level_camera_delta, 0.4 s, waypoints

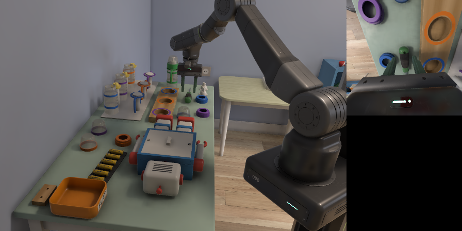R 95 519 1324, 1 100 0, -99 1 11, 44. Base. Camera 585, 2 45 89, 100 -4 0

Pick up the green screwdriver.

R499548495500500500500 B500500500
